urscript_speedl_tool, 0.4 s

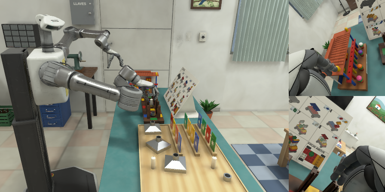R 50 497 1249, 23 97 0, 97 -23 -5, 29, tips 15 28 134, 26 73 135, 7 73 135, -11 43 71. L -231 384 1666, 0 100 0, -82 0 -57, 104, tips 9 10 133, 25 -112 135, 6 -113 135, -11 -113 131. Base. Camera 649, 0 36 93, 100 -1 0

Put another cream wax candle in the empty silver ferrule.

speedl(in_tool([-0.235, -0.003, 0.019, -0.01, -0.02, 0.09]), a=5) # right
rq_move(185) # right
set_thumb([0.000, 0.000, 0.000]) # right
set_index([0.000, 0.000, 0.000]) # right
set_middle([0.000, 0.000, 0.000]) # right
set_ring([0.000, 0.000, 0.000]) # right
speedl(in_tool([0.000, 0.000, 0.000, 0.00, 0.00, 0.00]), a=5) # left
rq_move(0) # left
set_thumb([0.000, 0.000, 0.000]) # left
set_index([0.000, 0.000, 0.000]) # left
set_middle([0.000, 0.000, 0.000]) # left
set_ring([0.000, 0.000, 0.000]) # left
set_base([0.000, 0.000, 0.000])
